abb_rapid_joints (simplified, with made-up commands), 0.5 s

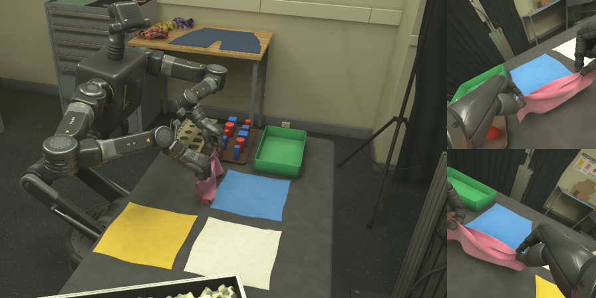R joints 82 78 -79 127 52 -50 66, 488 -263 96, 13 26 -96, 99 -1 14, 0, tips 12 38 125, 18 50 125, 6 45 65, -10 42 58, -21 41 52. L joints 90 12 -89 112 34 -87 104, 475 -98 94, 13 -26 -96, -99 1 -14, 0, tips 16 -49 123, 15 -65 124, 6 -45 65, -10 -42 58, -21 -41 52. Torso joints 176. Base. Camera 812 -1431 932, -19 84 -51, 97 24 4
T_ROB_R: MoveAbsJ [82.4,78.0,-79.1,127.1,51.7,-49.7,65.8], v10, fine, tool0;
T_ROB_R: g_MoveTo 0.0;
T_ROB_R: Set_thumb [12.0,38.1,125.4];
T_ROB_R: Set_index [17.6,50.3,125.3];
T_ROB_R: Set_middle [6.3,44.9,64.5];
T_ROB_R: Set_ring [-9.7,42.0,57.6];
T_ROB_R: Set_little [-21.4,40.7,52.4];
T_ROB_L: MoveAbsJ [90.2,11.7,-89.0,112.5,33.9,-87.2,104.1], v10, fine, tool0;
T_ROB_L: g_MoveTo 0.0;
T_ROB_L: Set_thumb [15.5,-49.0,123.1];
T_ROB_L: Set_index [15.3,-65.4,124.3];
T_ROB_L: Set_middle [6.2,-44.7,64.8];
T_ROB_L: Set_ring [-10.4,-42.5,57.8];
T_ROB_L: Set_little [-21.3,-40.8,52.3];
Set_torso [176.1];
Set_base [0.0,0.0,0.0];

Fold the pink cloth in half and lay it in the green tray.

T_ROB_R: MoveAbsJ [77.8,81.1,-80.8,131.1,42.7,-46.4,71.5], v80, fine, tool0;
T_ROB_R: g_MoveTo 0.3;
T_ROB_R: Set_thumb [16.1,51.4,121.9];
T_ROB_R: Set_index [18.7,41.0,121.8];
T_ROB_R: Set_middle [6.3,44.9,63.9];
T_ROB_R: Set_ring [-9.9,42.1,57.0];
T_ROB_R: Set_little [-21.1,40.7,52.5];
T_ROB_L: MoveAbsJ [87.5,11.1,-91.9,115.7,29.0,-89.6,107.6], v80, fine, tool0;
T_ROB_L: Set_thumb [15.9,-49.8,122.5];
T_ROB_L: Set_index [15.5,-63.4,124.4];
T_ROB_L: Set_middle [6.1,-44.8,65.0];
T_ROB_L: Set_ring [-10.5,-42.6,57.9];
T_ROB_L: Set_little [-21.4,-41.2,51.5];
